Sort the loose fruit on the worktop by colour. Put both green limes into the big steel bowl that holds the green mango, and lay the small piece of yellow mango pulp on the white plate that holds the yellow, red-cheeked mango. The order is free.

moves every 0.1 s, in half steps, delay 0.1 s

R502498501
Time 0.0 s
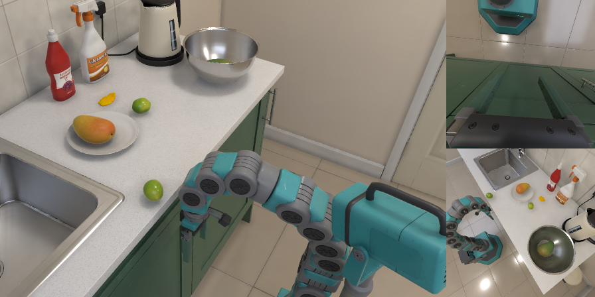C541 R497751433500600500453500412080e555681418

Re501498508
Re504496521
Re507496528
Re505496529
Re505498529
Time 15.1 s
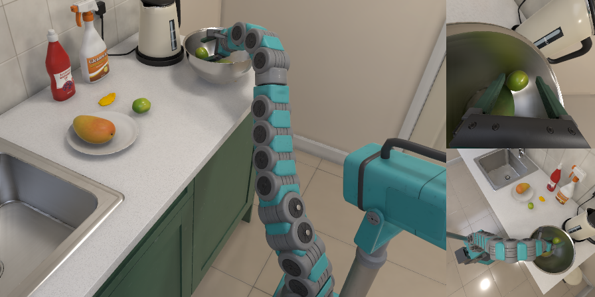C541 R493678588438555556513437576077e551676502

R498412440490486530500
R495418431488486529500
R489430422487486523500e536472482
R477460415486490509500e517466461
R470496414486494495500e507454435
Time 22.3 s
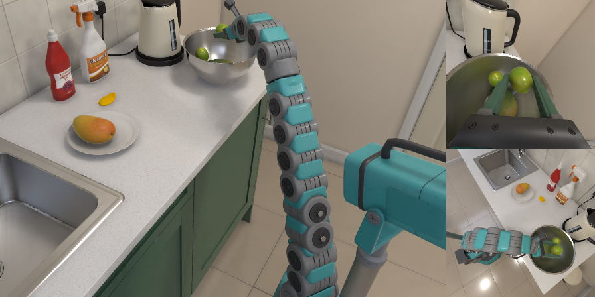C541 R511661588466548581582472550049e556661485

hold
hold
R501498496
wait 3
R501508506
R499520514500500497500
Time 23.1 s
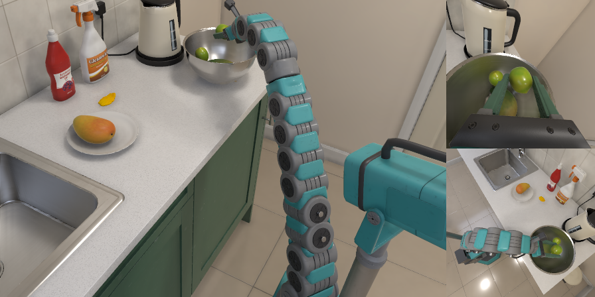C541 R511661588466548581582472550049e556661485

R498536526498500493500
R497550538497500490500
R496560542497500490500
R495560539497500490500
R495548529499500492500
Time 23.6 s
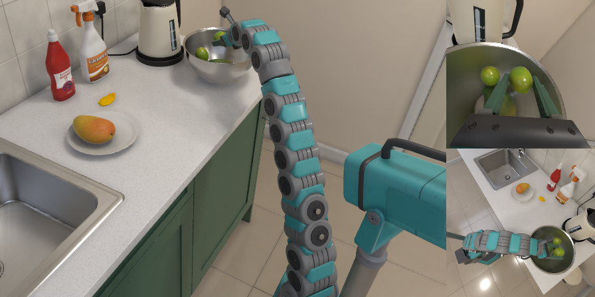C541 R510675598470553580580468551049e552667493

R495538519498498493500
R497528510499498494500
R498520506500500497500
R497508500
hold
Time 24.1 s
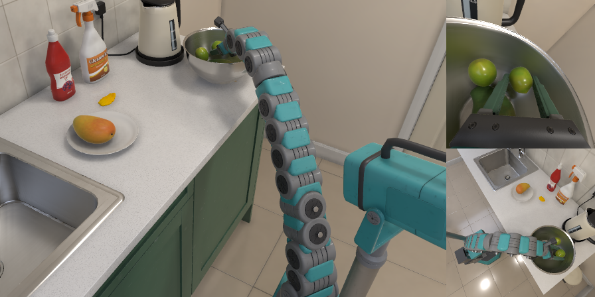C541 R509684603472555579577464552049e551669496

hold
hold
R501498498498500499510
hold
hold
hold
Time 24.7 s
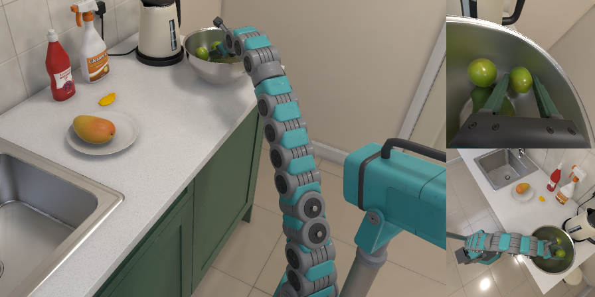C541 R508684603473556578577464552049e550670496

hold
hold
hold
hold
hold
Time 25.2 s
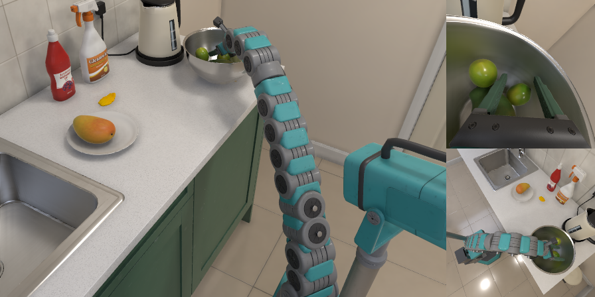C541 R508684603473556578577464552059e550670496

hold
hold
R501484488500494503500
R503468477501490506500
R504450465501484508500
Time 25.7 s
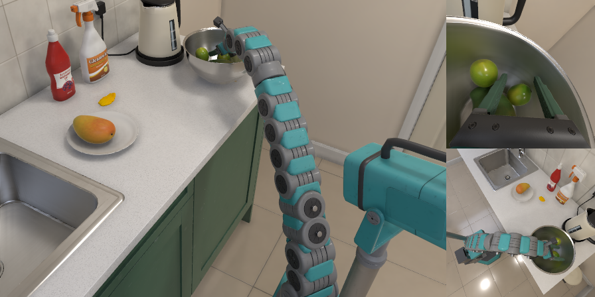C541 R508682601470555577576465555059e553668495

R497438455502478511500
R488426440502476514500
R473422427502476514500
R457436422502480511500
R441454422500486507500
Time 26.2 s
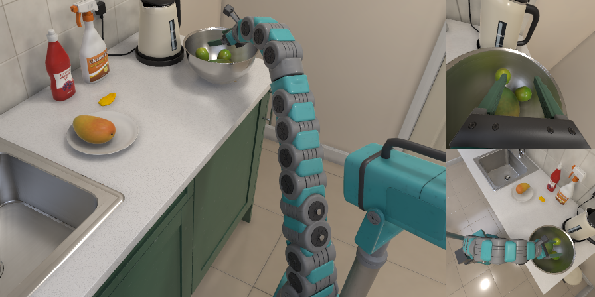C541 R505664586449549570567472569059e560662488

R427470424499490504500
R420482427498492503500
R416496431495488504500
R410508437493484502500
R408522443490478503500
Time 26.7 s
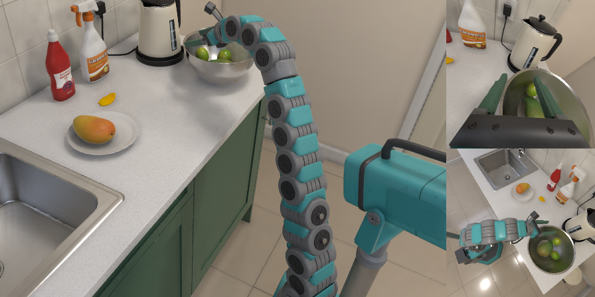C541 R482660566439549562560477577059e551659479

R407532447488474506500
R409542451485472506500
R410546454486470505500
R410548457488470503500
R411548455489472504500
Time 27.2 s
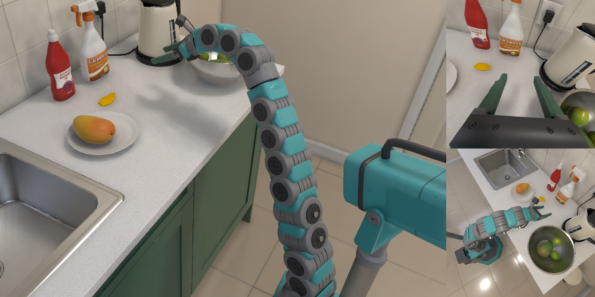C541 R456671552425553539539489591059e541666485

R412544453489476504500
R414542452490480503500
R414544452492484501500
R420538454494486501500
R442524464496488502500e463522509
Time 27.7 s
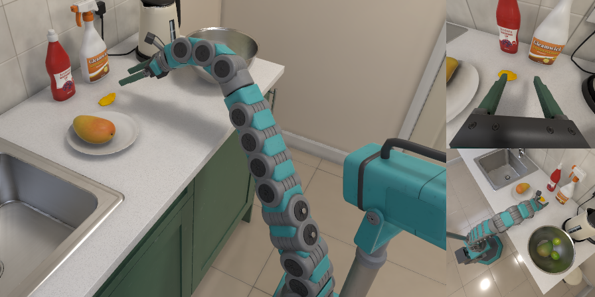C541 R431684539418554518521498598059e526674488

R463518477497492500500e477514507
R484510491e486510505
hold
R503496500
hold
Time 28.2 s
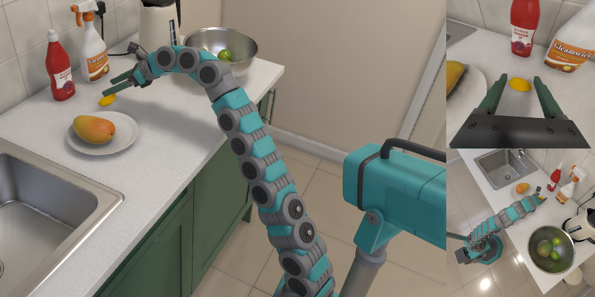C541 R424687534417554514516500599059e523676489

R502498501500500500521
hold
R503500500
hold
hold
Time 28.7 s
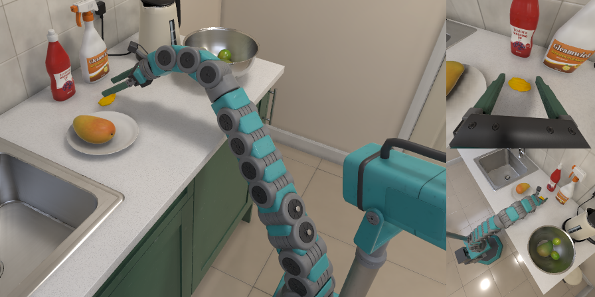C541 R424687535417554514516500599077e523676489

hold
hold
R498504499500504500500
R494514501498508499500
R493526502498514496500
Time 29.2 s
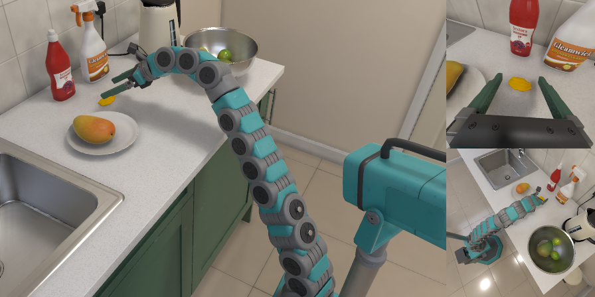C541 R423689534418555516519500598080e523675487

R491538506500518493500
R490538503499516492500
R492526501498514493500
R496518502499510494500
R498510499500506497500
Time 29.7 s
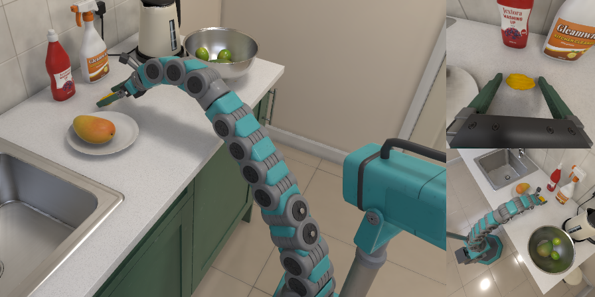C541 R420698535424560526532500595080e519675482

hold
R504500501498500499500
hold
R502500501
R502500501500500500473
hold
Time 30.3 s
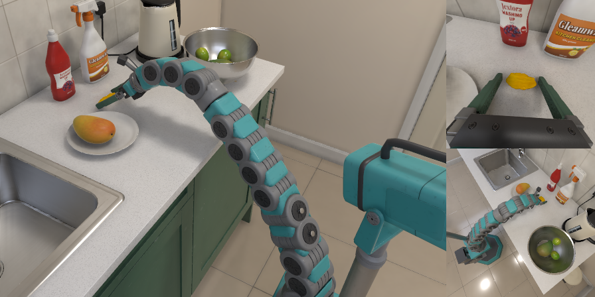C541 R420699535425561526533500594080e519676482

R502502501
hold
hold
hold
hold
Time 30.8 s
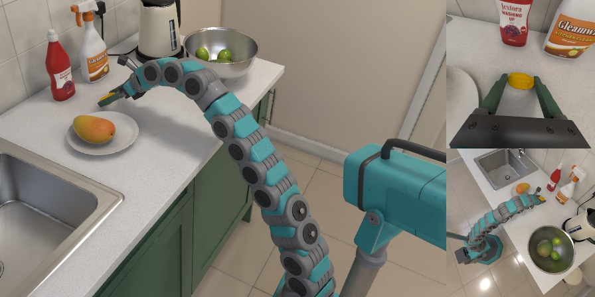C541 R420699536425561526533500594053e519676482

R501502498500500500497
hold
hold
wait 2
R500502500500500497496
hold
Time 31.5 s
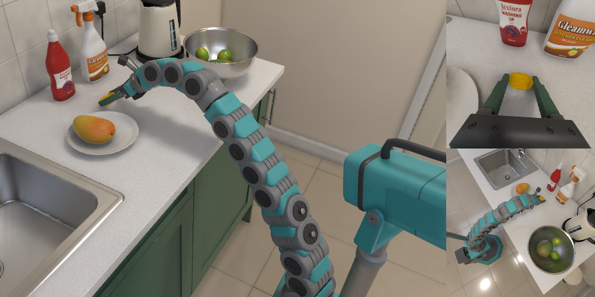C541 R420699535425561526533500594048e519676482

R502502501500500500500
hold
hold
hold
R501496498500498500500
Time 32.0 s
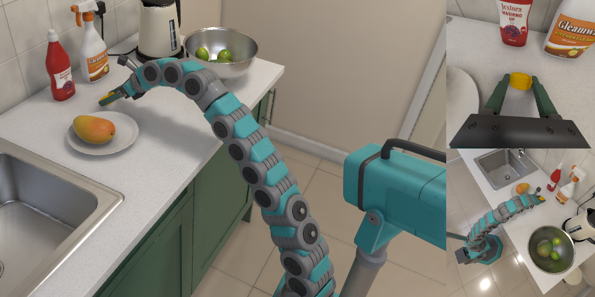C541 R420699535425561526533500594047e519675482

R505486494500494500500
R511470486500488503500
R515454477502482504500
R521448463502476504500
R530450450500470503500
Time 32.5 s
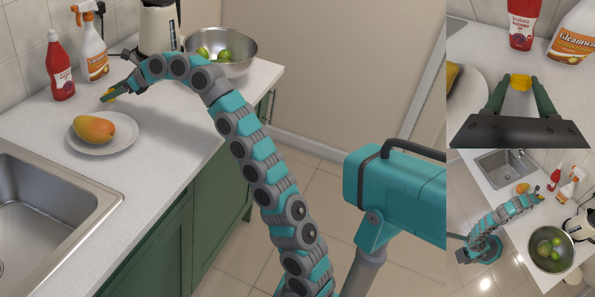C541 R422691531422559518522500597047e521674484

R538458441500468503500
R540472437500466500500
R540484435500464497500
R538498441498464496500
R536500442498464499500
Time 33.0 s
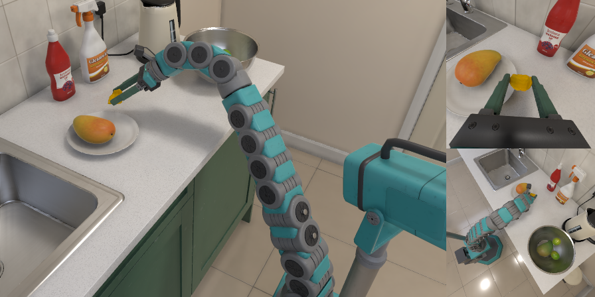C541 R433684513420559491488499599047e531670485

R534504445498466499500
R534506448500466497500
R530510450500466497500
R526508459500472497500
R519506472498480499500
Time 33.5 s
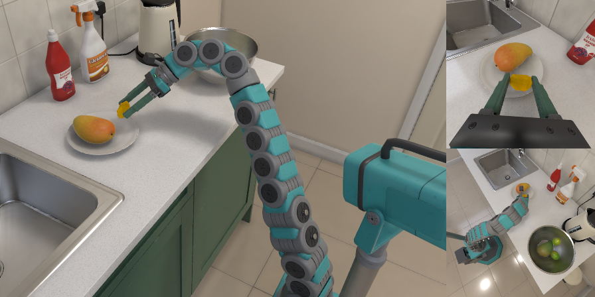C541 R442685500426559468459499591047e535671488

R512504484498488499500
hold
hold
hold
R501498498
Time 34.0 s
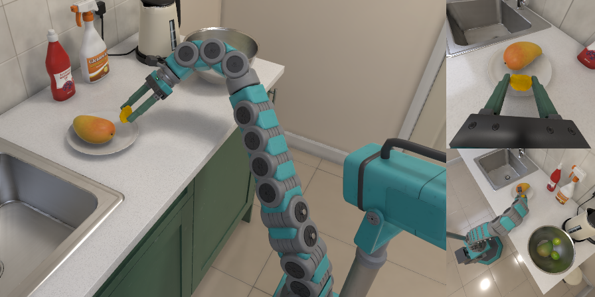C541 R443686498429560463454500589047e534672490

R501500498
R498504499500498500500
R497510498500496500500
R491522496500494500500
R489530494501492498500
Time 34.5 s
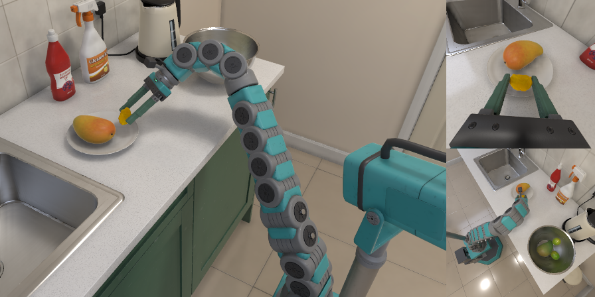C541 R442688497429560462453500588047e533673490

R489528494501492498500
R491522496501492498500
R495516496
R497512498500498500500
hold
